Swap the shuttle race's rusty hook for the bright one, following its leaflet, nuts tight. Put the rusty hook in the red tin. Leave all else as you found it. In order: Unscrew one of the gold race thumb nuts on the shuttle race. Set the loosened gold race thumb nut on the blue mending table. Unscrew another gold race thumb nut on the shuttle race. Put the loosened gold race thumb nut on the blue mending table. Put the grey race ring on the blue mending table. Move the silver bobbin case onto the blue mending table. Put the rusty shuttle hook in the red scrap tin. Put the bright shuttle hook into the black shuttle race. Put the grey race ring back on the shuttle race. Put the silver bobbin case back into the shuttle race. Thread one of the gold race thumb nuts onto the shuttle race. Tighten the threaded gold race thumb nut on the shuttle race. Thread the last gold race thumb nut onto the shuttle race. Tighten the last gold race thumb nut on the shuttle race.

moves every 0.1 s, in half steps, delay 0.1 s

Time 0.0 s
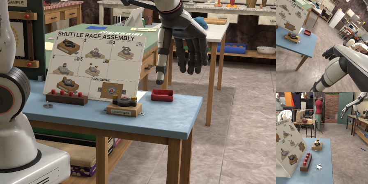C516 R527568531500600501553499585136t521485675i530648677m506649678r482650673l460647646e413485489

hold
B504498500
B515492500
B529484499
B540478499
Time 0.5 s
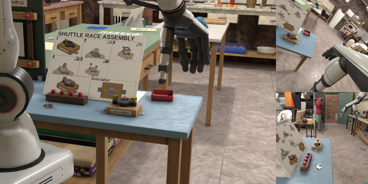C516 R530568533501600501553499585136t521484675i530648677m506649678r482650673l460647646e415485490

R506502503 B544475499
B542476499
B536481499
B524487500
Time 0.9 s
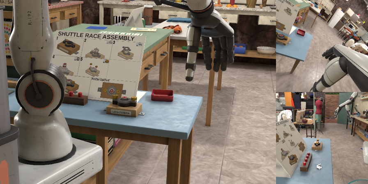C516 R550568543500600501553500585136t521484675i530648677m506649678r482650673l460647646e434485501

B511494500
hold
hold
hold
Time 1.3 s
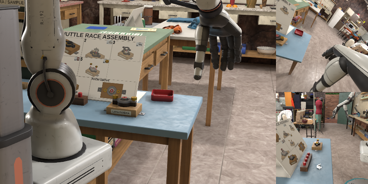C516 R554568546500600501553500585136t521484675i530648677m506649678r482650673l460647646e440485504

hold
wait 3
Ri501500500r500489502l500498501
Ri502500500m502500500r500447494l502472509
Ri503500500m503500500r502412457l508428497
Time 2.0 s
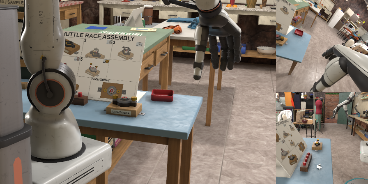C516 R554568546500600501553499585136t521484675i530648677m506649678r482648673l460647646e440485504

Rr504425428l510412459
Rr502463436l506442434
Ri501500500l502480446
Rr501499493l500500475
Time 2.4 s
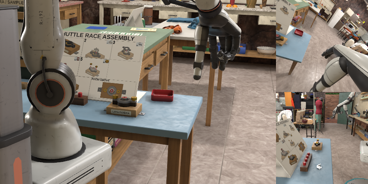C516 R554568546500600501553499584136t521484675i533648677m509649678r485557608l469554611e440485504

Rr501500497l501500497
R494498508500498500500t500505501i500492501m500494500r501501493l501501496
R483492523500496500500t500511501i500486501m500489500
R465490545501492499500t500512501i500486500m500488500
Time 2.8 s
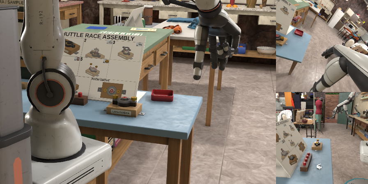C516 R554568547500600501553499585136t521485675i534646678m509648678r486557598l470554588e440485504

R450492567501490499500t500513500i500489500m500488500
R441494581501490499500t500512500i500489500m500488500
R437494588503492500500t500513500i500487500m500488500
R435494589503492500500t500513500i500488500m501488500
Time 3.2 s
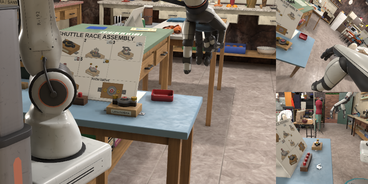C516 R544566560501600501547499588107t522502676i533629678m508632678r486557594l470555585e434486502

R438496586503490500500t500512500i500488500m501488500
R437498588504490499500t500511500i500488500m500488500
R438498586504492499500t500510500i500488500m500488500
R435498589506492500500t500510500i500488500m500488500
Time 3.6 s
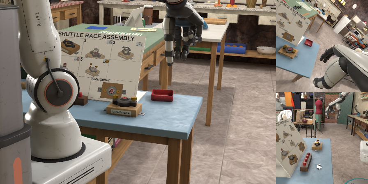C516 R531566580501600501541498591076t522517677i533612678m509617678r486557594l470555585e431486497

R437500588506492500500t500509500i500488500m500488500
R437502588506492500500t500509500i500488500m500488500
R437500588506492500500t500509500i500488500m500488500
R438502586506490500500t500510500i500495500m500488500
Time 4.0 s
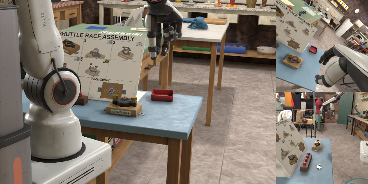C516 R516566600502600503536497593050t522528677i533597678m509601678r486557594l470555585e434486495

R440504585506490500500t500510500i500496500m500495500
R444506575504490502500t500502500m500499500
R456508559504490502500t500508498i500493498m500495498r500500498l500500499
R473506538t500501500i500499500m500498500r499500500l501500500
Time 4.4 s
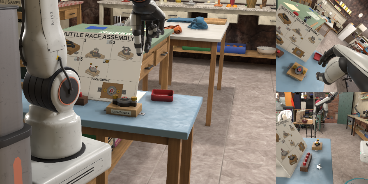C516 R503567618502600504529496596031t522539677i533590678m509592678r486557594l470555585e440485498

Rt500504500m500498500l501500500
Rr500500501l500500501
R503498497503498500500t501510498i499495499m500495499r500500499l500500499
Rt500501500i500501500m500501500r500500501l500500501
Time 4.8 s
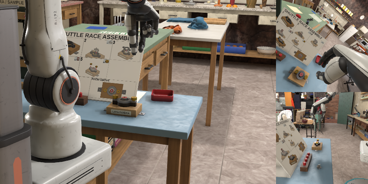C516 R500568623501600505527495596026t522542676i533589678m509589678r486557594l470555585e442485500

Ri500501500m500501500l501500500
R499500499r500500501
hold
Re499506499
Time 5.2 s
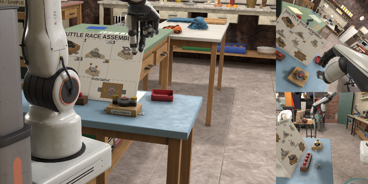C516 R500568623501600506526494596024t522544676i533589678m509589678r486557594l470555585e442485500

R501498499e499514499
Re497520497
R501496499e497526497
Re497532494
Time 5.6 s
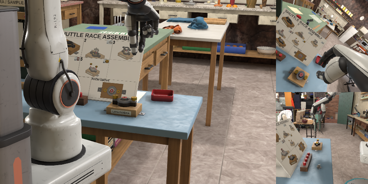C516 R500568623501600506526494596025t522543676i533589678m509589678r486557594l470555585e442488500

Re497536494
Re497538497
Re497540497
Re499542499
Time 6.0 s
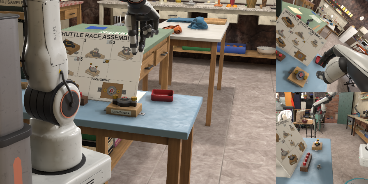C516 R500568623501600506526494596025t522543676i533589678m509589678r486557594l470555585e441495499

Re499542499
Re500540500
Re500538500
Re501534501
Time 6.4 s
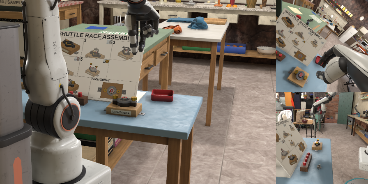C516 R500568623501600506526494596025t522543676i533589678m509589678r486557594l470555585e441504498

R501500499e501530501
Re501524501
Re501518501
R500500500
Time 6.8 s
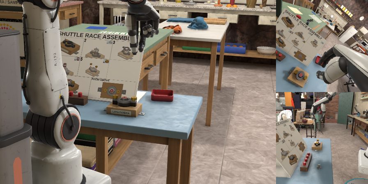C516 R500568623501600506526494596025t522543676i533589678m509589678r486557594l470555585e441511498

hold
hold
hold
hold
hold
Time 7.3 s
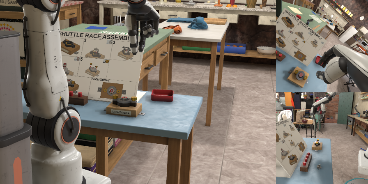C516 R500568623501600506526494596025t522543676i533589678m509589678r486557594l470555585e441512499

R500506497e500510500
R500516497e500522500
R501530499e500534500
R501540499e500540500
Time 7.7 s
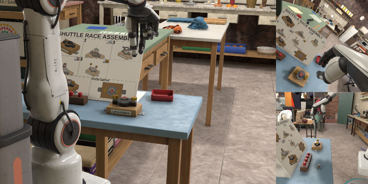C516 R500570623501600506526494596025t522543676i533589678m509589678r486557594l470555585e441514499

R500550500e500542500
R499550499e499540499
R499544499e499540499
R500538497e499540499
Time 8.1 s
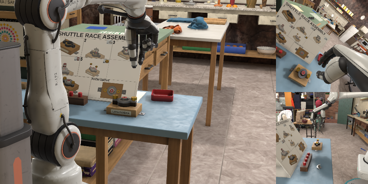C516 R500581623501600506526494596025t522543676i533589678m509589678r486557594l470555585e441523499

R501536499e500540500
R501538499e500540500
R500540500e500540500
R499538499e500540500
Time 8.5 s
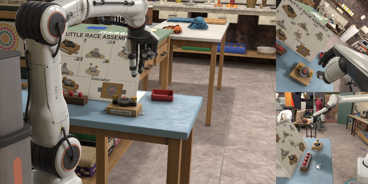C516 R500590623501600506526494596025t522543676i533589678m509589678r486557594l470555585e441532499

R500536497e500540500
R501538499e500540500
R501540499e500540500
R499538499e500540500
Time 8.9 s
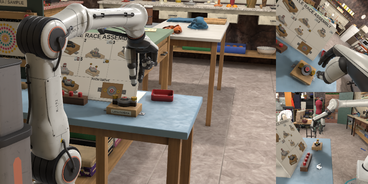C516 R500599623501600506526494596025t522543676i533589678m509589678r486557594l470555585e441541499

R499534499e500540500
R500528500e500540500
R501518499e500530500
hold
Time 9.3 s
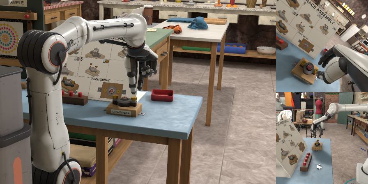C516 R500606623501600506526494596025t522543676i533589678m509589678r486557594l470555585e441550499

hold
hold
hold
hold
R496516496500502500500
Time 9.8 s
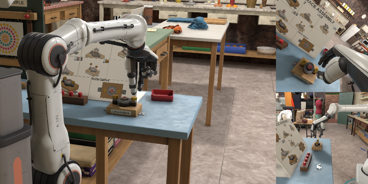C516 R500606623501600506526494596025t522543676i533589678m509589678r486557594l470555585e441551499

R492532494
R493532495
R497522497
R500514497
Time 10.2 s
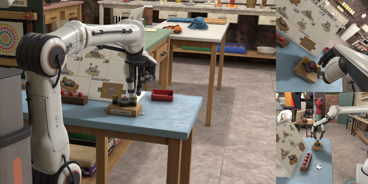C516 R499611622501600506527494596025t522543676i533589678m509589678r486557594l470555585e440551497

R501508499
hold
hold
hold
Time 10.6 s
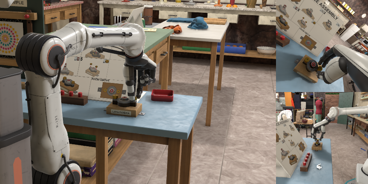C516 R499614622501600506527494596025t522543676i533589678m509589678r486557594l470555585e440551497

hold
hold
R500498497
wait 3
Rt500505500i500495500m500496500
hold
R500498500500498500500i500495500m500496500
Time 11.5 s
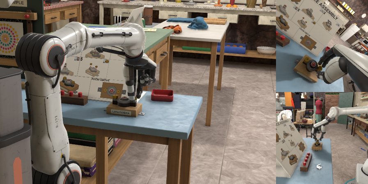C516 R499613622501600506527494596023t522544676i533588678m509589678r486557594l470555585e440551497

R500500500500494500500t500504500m500495500
R500500497500476500500i500500499
R503500497500458500500t499500500i500499500m499500500
R503500497499448501500t500504498i499495498m500498498r500500498l500500498
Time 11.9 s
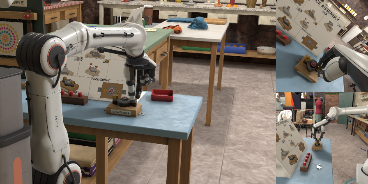C516 R499613622501600506518494598015t522549677i534585678m509584678r486557594l470555585e441551498

R501500499500446503500t500510496i499492498m500496497r500500496l500500496
R503500500500440503500t501513496i499492498m500494498r500500496l501500496
R503500500500432503500i499493498m500495498r500500496l501501496
R503500500500434503500r500500496l501501496
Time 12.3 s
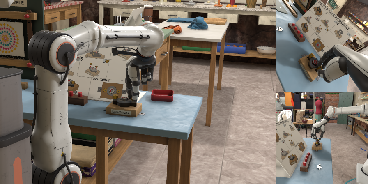C516 R499613622499600506477494597011t522551675i534583678m509583677r486557591l470556581e447551507

R501500499500462503500t501512497i499493498m500495498r500500496
R500500500497488503500r500501496l500501497
Rr500501496l500501497
R499500499499500501500
